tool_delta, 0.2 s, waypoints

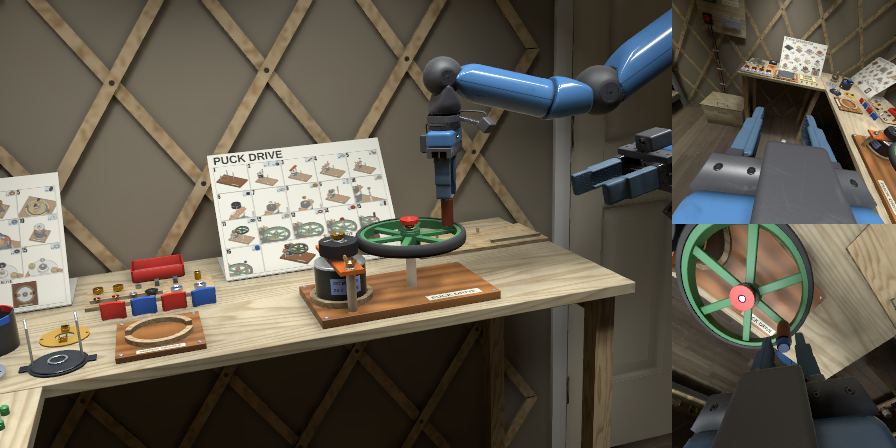R 198 324 1404, 0 100 0, 37 0 93, 32. L 329 224 930, -94 20 -29, -30 0 96, 56. Base. Camera 531, -2 26 97, 100 7 0

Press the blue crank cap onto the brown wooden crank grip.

R498501476502502499528 L500500500 B500500500
